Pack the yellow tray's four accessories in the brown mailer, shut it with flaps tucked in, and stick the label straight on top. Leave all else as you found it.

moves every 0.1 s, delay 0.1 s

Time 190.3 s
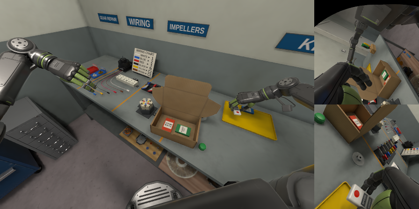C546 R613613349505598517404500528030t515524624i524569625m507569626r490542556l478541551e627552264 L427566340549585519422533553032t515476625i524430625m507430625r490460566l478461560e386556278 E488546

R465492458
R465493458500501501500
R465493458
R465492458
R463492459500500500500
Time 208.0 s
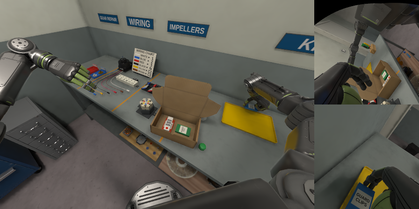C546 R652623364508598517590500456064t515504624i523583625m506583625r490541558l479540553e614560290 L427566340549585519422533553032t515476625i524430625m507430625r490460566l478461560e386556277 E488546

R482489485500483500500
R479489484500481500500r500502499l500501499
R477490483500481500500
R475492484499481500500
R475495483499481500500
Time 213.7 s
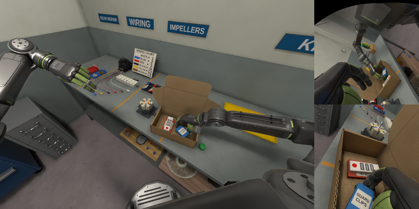C546 R534631327489599491437500578065t516503624i524584626m506583626r490543556l478542551e621564279 L427566340549585519422533553032t515476625i524430625m507430625r490460566l478461560e387556278 E488546

Rt500496500i500504500m500504500
Rt500492500i500512499m500514500r500499502l500499501
R500498499t500493500i500510500m500515500r500497503l500500503
R500488499t500498500m500514499r500498506l500499503
R499474499t499502500m500506499r500499504l501498506
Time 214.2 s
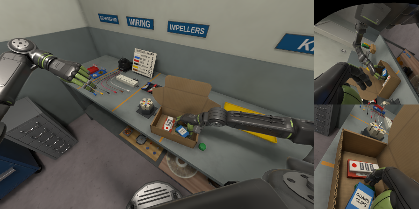C546 R534629327489599491437500578087t516495624i524596626m506598626r490540559l478541553e621564278 L427566340549585519422533553032t515476625i524430625m507430625r490460566l478461560e386556278 E488546

R499460499t499503500m500498500r500500503
R501451499501499500500r500500502l500500503
R508449497504494501500t500501500m500496500r500500502l500500502
R514454494506489502500r500500502
R518463492508486503500r500500502
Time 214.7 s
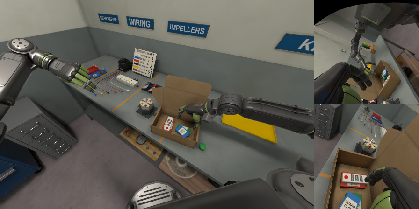C546 R538605326489599495431495572083t515498624i524596626m506596625r490540564l478540559e625555271 L427566340549585519422533553032t515476625i524430625m507430625r490460566l478461560e387556278 E488546

R520471492509484503500r500500502
R520475492509484503500r500500502l501500501
R520476493509484503500e507489470
R520477493509483503500e504493473
R520477492509483503500e503495475
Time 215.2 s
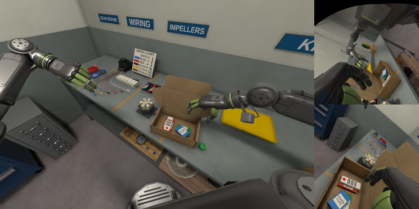C546 R548591323483598509414481547082t515498624i524596626m506596625r490540566l479539560e629547254 L427566340549585519422533553032t515476625i524430625m507430625r490460566l478461560e387556278 E488546

R520477492510483503500
R520477492510483503500
R520478492509483502500
R520478493509483502500
R520480497510483503500
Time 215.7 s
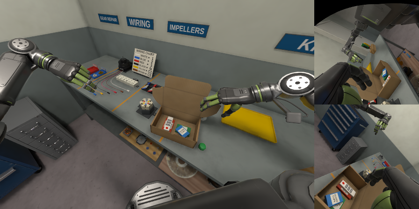C546 R559579320474595520405471514082t515498624i524596626m506596625r490540566l479539560e630546244 L427566340549585519422533553032t515476625i524430625m507430625r490460566l478461560e386556278 E488546

R519484501510484503500
R518489507509484502500
R517494512509483502500
R516500519510483502500
R514506524509485502500
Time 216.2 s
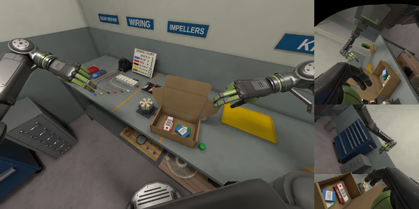C546 R569574326462588527408467479082t515498624i524596626m506596625r490540566l479539560e629549251 L427566340549585519422533553032t515476625i524430625m507430625r490460566l478461560e386556278 E488546

R510508524507488502500
R506508519505491501500
R503504510503495500500
hold
hold
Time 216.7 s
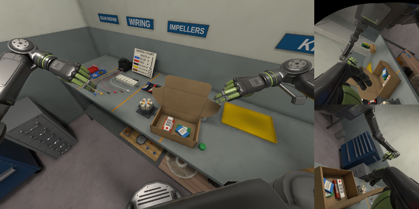C546 R572578334456585528413467463082t515498624i524596626m506596625r490540566l479539560e628550261 L427566340549585519422533553032t515476625i524430625m507430625r490460566l478461560e386556278 E488546

hold
R499499499
hold
hold
R498499499
hold
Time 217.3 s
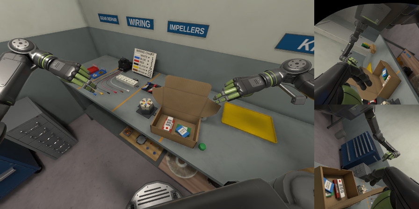C546 R572578334456585528413467464082t515498624i524596626m506596625r490540566l479539560e628550261 L427566340549585519422533553032t515476625i524430625m507430625r490460566l478461560e386556278 E488546

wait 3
R499499500 B500500499
R498499501 B500501497
R497498501500499500500 B500501495
R495498502 B501501494
R495498503501498500500 B501502493
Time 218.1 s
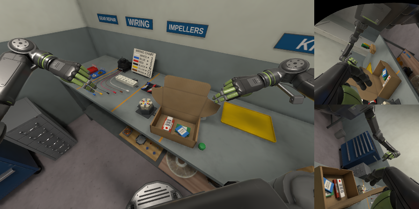C546 R571578335456585527413467463082t515498624i524596626m506596625r490540566l479539560e628550262 L427566340549585519422533553032t515476625i524430625m507430625r490460566l478461560e386556278 E488546

R495499503 B501502491
R493499503500498500500 B501502489
R493499504500498500500 B501503488
R492499505500497500500 B501503487
R490498505500497500500 B501503486
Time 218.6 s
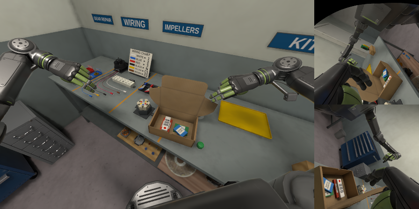C546 R568578338455585526415467460082t515498624i524596626m506596625r490540566l479539560e626551267 L427566340549585519422533553032t515476625i524430625m507430625r490460566l478461560e386556278 E488546

R490498506500497500500 B501503485
R490499507500497500500 B501504483
R489499507500496500500 B502504482
R489499507500496500500 B502504481
R488499507501496500500 B502504481
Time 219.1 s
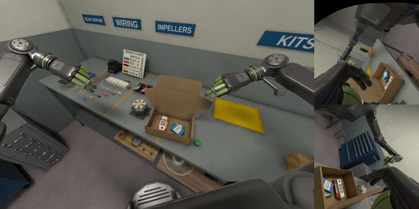C546 R563578341453585523417467455082t515498624i524596626m506596625r490540566l479539560e624552274 L427566340549585519422533553032t515476625i524430625m507430625r490460566l478461560e386556278 E488546

R487499507501496500500 B501505480
R486498507500496500500 B501505478
R485498507500496500500 B502505477
R485499507500496500500 B502505477
R485499508500495500500 B502505477
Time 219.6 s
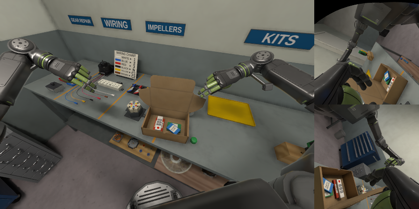C546 R557578346452585520421467448082t515498624i524596626m506596625r490540566l479539560e620553282 L427566340549585519422533553032t515476625i524430625m507430625r490460566l478461560e386556278 E488546

R485499508500495500500 B502505476
R484499507501495500500 B502506476
R484499507501495500500 B502506476
R483498506500495499500e487499517 B502505476
R483498506500495499500e486497518 B502505475
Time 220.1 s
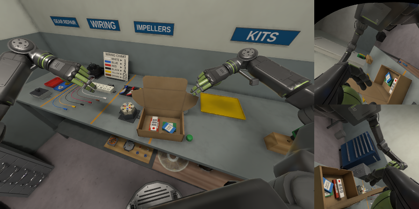C546 R548578350450585515427467440082t515498624i524596626m506596625r490540566l479539560e613553293 L427566340549585519422533553032t515476625i524430625m507430625r490460566l478461560e387556279 E488546

R484499506500495500500 B502505475
R484499506500496500500 B502506475
R483499505500495500500 B502506476
R483499505500495500500 B502505476
R483499505501495500500 B502505476
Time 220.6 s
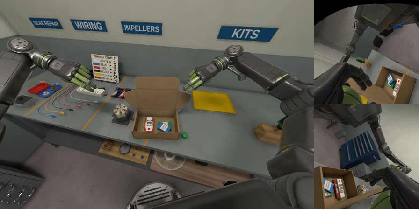C546 R539577354449586509433467434082t515498624i524596626m506596625r490540566l479539560e606553301 L427566340549585519422533553032t515476625i524430625m507430625r490460566l478461560e387556279 E488546

R484499504501496500500 B502505477
R485498504500496500500 B502505477
R485498503500496500500 B502505478
R485499503500496500500 B502505479
R485499503500496500500 B502505480
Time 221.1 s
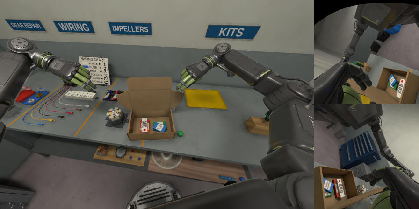C546 R531577356448585506438467429082t515498624i524596626m506596625r490540566l479539560e599553307 L427566340549585519422533553032t515476625i524430625m507430625r490460566l478461560e386556277 E488546

R486499502500496500500 B502504480
R487499502500496500500e486497508 B501504481
R488499502500496500500e485495509 B501504483
R489499501501497500500 B501504484
R489499500501497500500 B502503485
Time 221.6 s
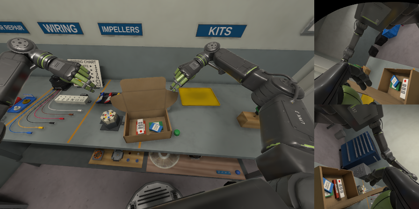C546 R523578358448586501444467424082t515498624i524596626m506596625r490540566l479539560e591552312 L427566340549585519422533553032t515476625i524430625m507430625r490460566l478461560e386556278 E488546

R490499501500497500500 B501503486
R491499501 B501503487
R492499500500498500500 B501503488
R493498499500498500500 B501502490
R494499499500498500500 B501502492
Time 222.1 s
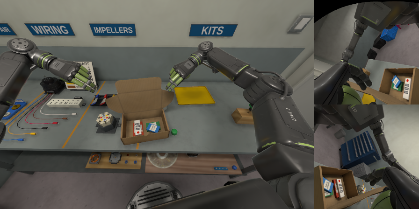C546 R518578359448586499447467422082t515498624i524596626m506596625r490540566l479539560e586552315 L427566340549585519422533553032t515476625i524430625m507430625r490460566l478461560e387556278 E488546

R496499499 B501501493
R497499500500499500500 B500501494
R498499500 B500501496
R498499498 B500501497
hold
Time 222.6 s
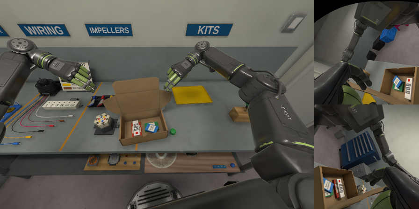C546 R516578359448586498449467421082t515498624i524596626m506596625r490540566l479539560e583552316 L427566340549585519422533553032t515476625i524430625m507430625r490460566l478461560e386556277 E488546

hold
hold
R500503499t500505500i500497500m500495500 L503504499t500498499i500502500m500502500
R499506499t500512500i500489500m500488500 L505510500t500494499i499501500m500501500
R499507499t500512500m500488500 L506514500t500499500m500502501
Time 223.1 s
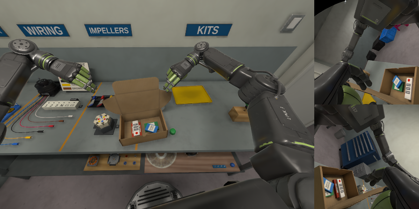C546 R515579359448586498449467421078t515501625i524594626m506593625r490540566l479539560e583553317 L428568340549585519422533553030t515475624i524431625m507431625r490460566l478461560e386557277 E488546

R499507499t500511500i500490500m500488500 L507515501t500496499i500501500m500501500
R499507498t500510500i500489500m500488500 L508518501t500502500m500501500
R498507498t500510500i500489500m500488500 L510520501
R499507498t500509500i500488500m500489500 L509520501
R498507498t500509500i500494500m500495500 L508518501
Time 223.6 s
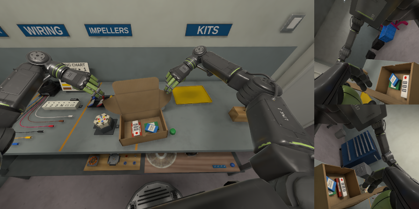C546 R514584359448586498449467421039t515519625i524574626m506572625r490540566l479539560e583555317 L432579341549585519422533553027t515474624i524432625m507432625r490460566l478461560e387563277 E488546

R498506499t500503500i500494500m500497500 L506515500
R498506499t500503500 L505513499
R499506498t500502499i500496499m500498499 L504511500
R499505498t500507499i499495499m500496499r500500498l500500498 L504510500
R499504499t500501500i500500499m501500500r500499500l500499500 L503509499e501501501
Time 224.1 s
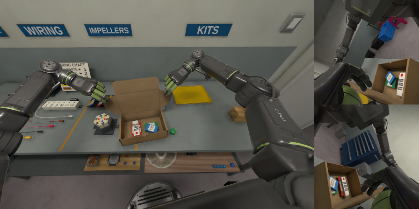C546 R514587359448586498449467420028t515525624i524567625m506568625r490540566l479539560e583557317 L435586342549585519422533553028t515474624i524432625m507432625r490460566l478461560e388567277 E488546

R499504498500501501500i500502500r500500501 L503507499500499500500
R498503497500508501500r500500501l500500501 L502503498500492500500
R498500496500515500500t500499500 L503501497500485501500
R499498494501519500500e529499485 L503498495501481501500
R500498492501520500500e530497483 L503498493501480500500
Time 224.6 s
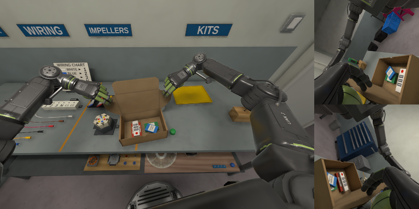C546 R513589358448585508435467431028t515525624i524568625m507569625r490540566l479539560e592559312 L437589342543586528413532537028t515475624i524432625m507432625r490460566l478461560e382570269 E488546

R500499491500519500500 L503498492500481499500
R499499491500519500500 L504499492500481499500t500499500
R499499491500520500500m499499500 L505499492501481500500
R498499490500520501500 L506498492501480500500e486495475
R498499490500519500500t502502500 L506498492500480500500e487492476
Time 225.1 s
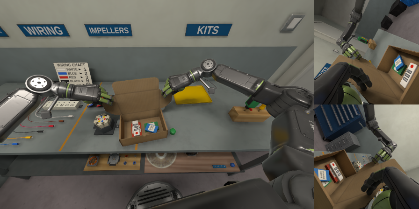C546 R512589355455585526415467459030t513524624i524568625m507569625r490540566l479539560e606557302 L438589339531586542405532504030t513477624i524432625m507432625r490460566l478461560e373570254 E488546

R497499491500519500500t503503500 L506499493500481500500t502497500m499500500e490491481
R496499492501520500500t504503500 L507499494500481500500t503496500
R496499492501520500500 L508499495500480499500
R496499492500519500500t504503500 L508499495501481499500t504496500
R495499492500518500500t504503500e503482495 L507498495501482500500t504496500
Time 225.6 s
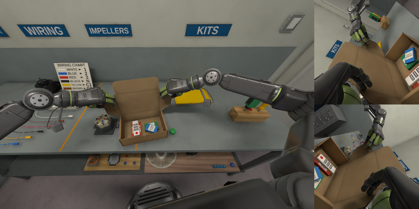C546 R511589352467585541406468491029t514524624i524568625m506569625r490540566l479539560e612552295 L441589336514585550410532470029t513476625i524432625m506431625r490460566l478461560e369565246 E488546

R495499493500517500500t504503500e502484498 L507498496500483500500t504496500
R495499493499517500500t504503500e499492501 L508499497500483499500m500501500
R494499494499517500500m500499500e497506504 L508499497500482499500e501502504
R493499494500519500500e494515507 L508499497500481500500t503496499e505509510
R493499496501520501500 L509498499500480500500e508511517
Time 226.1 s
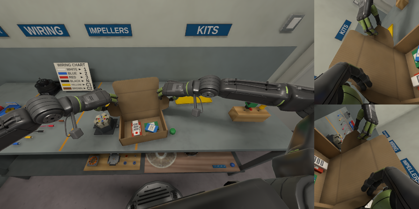C546 R508589348482586548408468521028t516526625i524568625m506568625r490540566l479539560e611551296 L445589335498586552424532444028t515475625i524432625m506431626r490460566l478461560e369566248 E488546

R492499497501521501500t503502499 L509498500500480500500e511514522
R492499497500521500500 L509498500500480500500
R492499497500520500500 L509499500500480500500m499502500
R494498497500517500500 L507498500501483500500
R497498498t502502500
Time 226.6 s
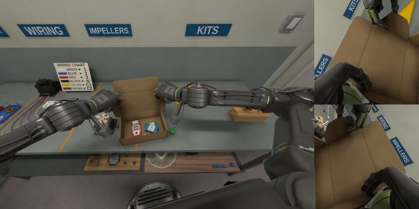C546 R504589347498585552421467551028t516526624i524568625m506569625r490540566l479539560e602555305 L449589335481585548448533421028t516474624i524432625m506431626r490460566l478461560e377573261 E488546

L500499499500497500500t501498499m500502499
Rt501501500 L499499498
hold
Rt501501500m499498500
Rt501501500
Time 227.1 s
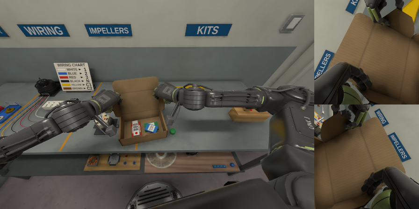C546 R504589347499585552422467553028t515526624i524568625m507569626r490540566l479539560e601556306 L449589334480585548449533420028t515474624i524432625m506431626r490460566l478461560e378573261 E488546

R502500500 Lt501498500m500503499
hold
R502499499
hold
Rm499497499 Lt502498500m499503498
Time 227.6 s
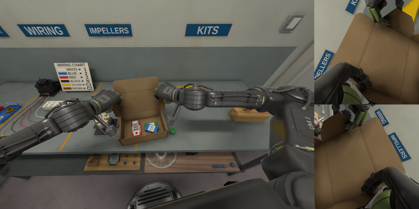C546 R504589347499585552422467553028t514525624i524568625m506569626r490540566l479539560e601556306 L449589334480585548449533420028t515475624i524432625m507431626r490460566l478461560e378573262 E488546

Rt502501500i500496500m500497499 L500499499500500500500t501499500i500504500m499503499
R500499501500496502500t501500500m500498499 L500499500500505498500t501500500m499501499
R500499502499490505500i500496500 L500498501501511495500i500504500
R500498502498485507500i500496500 L500498502501515493500t501500500i500504500
R499498502498483507500i500496500 L499498503501517493500i500504500m500499500
R499499503498483508500i500496500 L499499504501517492500i500504500m500499501
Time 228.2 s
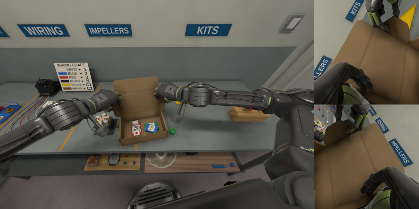C546 R504588348485586549416463540026t514524624i524563625m506567625r490540566l479539560e608555300 L449589336494586551439537430027t514476624i524438625m506432625r490460566l478461560e373571253 E488546

R498499504498483508500t501501500i500496500 L499499504501517492500i500504500
R499499503498486506500i500496500e505486496 L499499503501514494500i500504500
R499498502499489505500i500496500 L500499502501510495500i500504500
R499499501499491504500i500496500 L500499502501509496500i500505500
R499499501499492504500i500495500 L500499501501508496500i500505500
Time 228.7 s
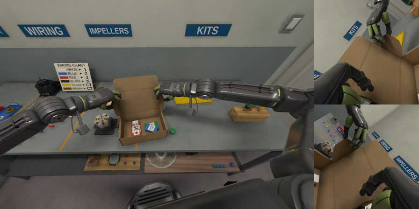C546 R503588350464584540413454519023t514524625i524557625m506567625r490540566l479539560e610549297 L449588338517585551428546448024t515476624i524444625m506431626r490460566l478461560e370567248 E488546

R500499502499492504500i500495500 L500499501501508496500i500505500
R500500502499492504500i500495500 L500500501501508496500t501491499i499503499m500504499
R500500501499492504500t501511498i499497499m500496499r500500499l500500499 L500500501501509496500t502478494i497508496m500511496r500500498l501500498e502508501
R500500499499491504500t502524493i498492496m500490497r500500497l500500497 L500500500500509496500t504467487i496512493m500516493r500500497
R500500499499488504500t504534487i496488493m499485494l501500497 L500499500500511495500t504470487i497511494m500513494l501500497
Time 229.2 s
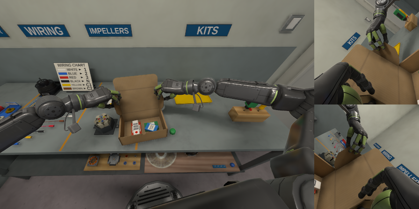C546 R502588351453582532415448507014t515528624i523550625m506565625r490540566l479539559e610555297 L449588339531582548424552460007t515466623i522452623m506438623r490460565l479461559e370569248 E488546

R500499500498485506500t504529488r500500497 L499498500501514494500t504475489i497513494m499509497r500500497
R500499499498483508500t504525489i497485493m499490496r500500497l501501498 L499499499502517493500i498516493r500500497l500500498
R500498500498482508500t505523490i498483492l500500498 L499500499502518492500i496517492m499508498l500500498
R500498500498483508500i498482492r500500497l500500498 L500500499501517492500t503474488i493517492m500508497r500500497l500500498
R499498499499485507500t505525489m500493497r500500497l500500498e483523509 L501499499501515493500i495518491m500507497l501499498
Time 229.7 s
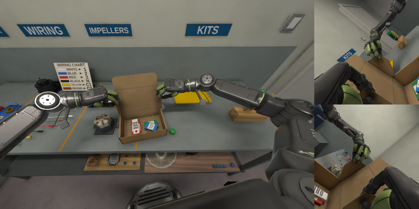C546 R503588351437577514422439486000t514538622i522550624m505556622r490540561l479540555e605567300 L449588339552576538423561482000t515463622i523450624m505445622r491460561l479460555e375579252 E488546

R499498498499490505500l500501498 L502499499501511495500i494519490r500499497l500499498
R498498497499495503500t505526488i495481490r500501497l500501498
R497498493501498502500 L504500495502502499500t504474488i494522489m500505498l500500498
R498500489504498502500i494480490l500501498e501508496 L505501490504501500500r499499498l500499498
R500503483508498503500e505513490 L507504484508502501500
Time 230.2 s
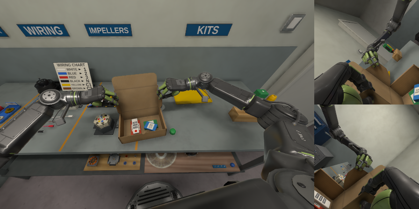C546 R503588350433573507427435477001t514537622i523550625m505555622r490541557l479541552e604572299 L449588338559573534424565492001t515463622i524449625m505446622r491459557l479460552e376581252 E488546

R501506478512498504500m500495497r499501499e510516483 L507507479512502502500
R502509474515499505500e513515479 L508511475515501503500i494524488m500504498r500498499
R502512471517499505500 L509514473517501503500
R502515471518498505500r500502499 L508517473518502503500
R502518473518498505500 L508520474518502503500
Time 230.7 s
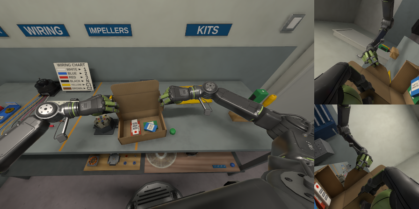C546 R505592341430567523430439463001t514537622i524550625m505555622r490542556l478541551e610577290 L451592329555567550421561506002t515464622i523448626m506446622r490457556l478458551e373583242 E488546

R502520476518498505500 L508522476518502503500
R501522477518497505500e505519476 L507524478518503503500t506474489i493524487
R501524479518497505500i493479489e501525475 L507525481518503503500
R501528481517497504500e498529474 L507529483517502504500
R501527486516498504500t505526488i494482492m500493497e494530475 L506528487516502504500t505473488i495517492m500507497
